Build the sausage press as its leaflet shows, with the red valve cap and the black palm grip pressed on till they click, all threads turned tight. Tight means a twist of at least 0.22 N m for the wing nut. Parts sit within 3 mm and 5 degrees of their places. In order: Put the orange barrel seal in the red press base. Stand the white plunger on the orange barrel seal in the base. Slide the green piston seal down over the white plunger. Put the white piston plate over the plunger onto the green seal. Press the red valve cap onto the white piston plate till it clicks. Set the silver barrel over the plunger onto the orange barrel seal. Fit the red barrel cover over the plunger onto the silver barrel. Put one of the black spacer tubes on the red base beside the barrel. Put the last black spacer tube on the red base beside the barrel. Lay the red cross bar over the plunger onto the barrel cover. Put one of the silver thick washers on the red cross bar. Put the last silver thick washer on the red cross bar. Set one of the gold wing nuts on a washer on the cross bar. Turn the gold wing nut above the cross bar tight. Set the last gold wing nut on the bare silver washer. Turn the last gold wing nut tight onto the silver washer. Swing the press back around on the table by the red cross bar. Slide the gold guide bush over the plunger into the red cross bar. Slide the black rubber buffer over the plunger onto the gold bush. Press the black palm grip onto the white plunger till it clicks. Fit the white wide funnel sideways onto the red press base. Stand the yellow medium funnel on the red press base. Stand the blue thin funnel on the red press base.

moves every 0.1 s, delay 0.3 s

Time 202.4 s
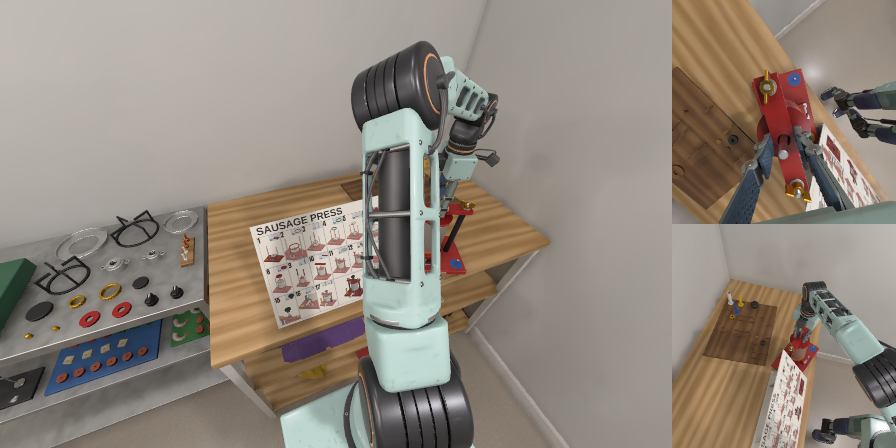C545 R576622393500600499498499400033e520526331

R500490500
R500486500
R500482499
R500481499
hold
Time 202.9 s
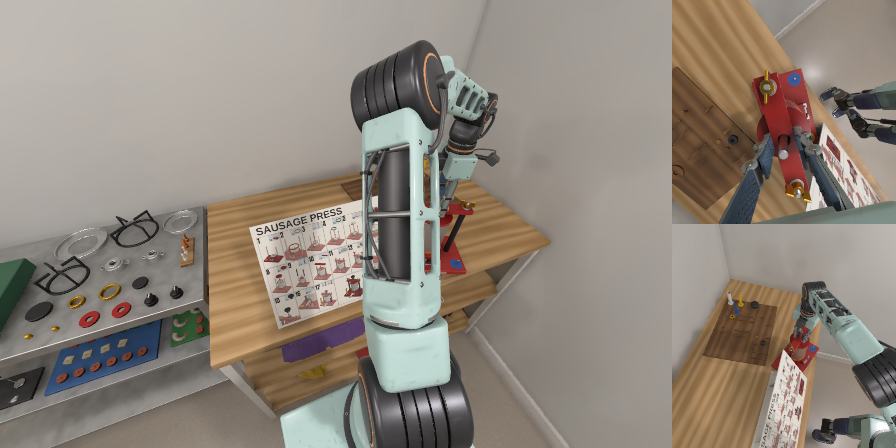C545 R576622393500600499498499400033e520526330

hold
R500484499
hold
R500485499501500499500
R498486501500500499500
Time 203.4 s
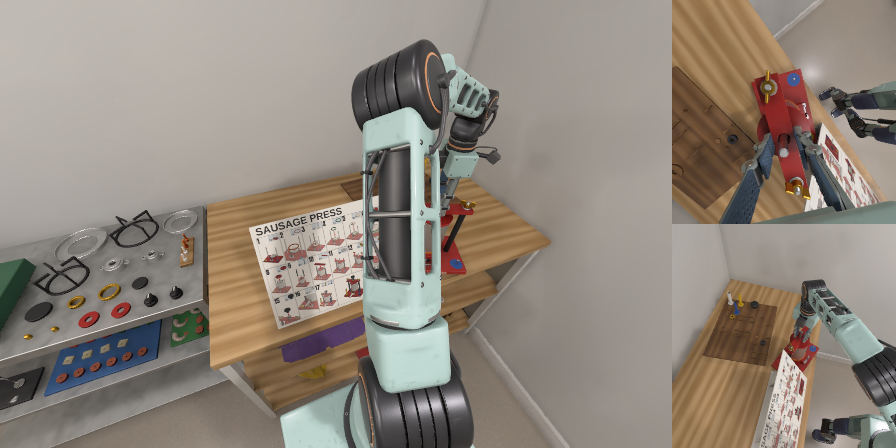C545 R576621392499600498498498400034e520526329

R496486503499500499500
R495486505499500499500
R494486505499500499500
R492487506499500499500
R491488507499500499500
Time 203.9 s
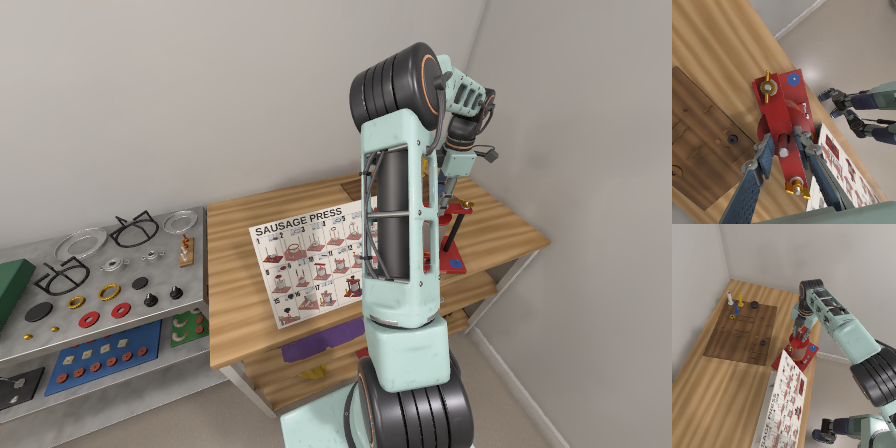C545 R575621393500600497498497400033e519527330

R491488506
hold
hold
hold
R491489506501498501500
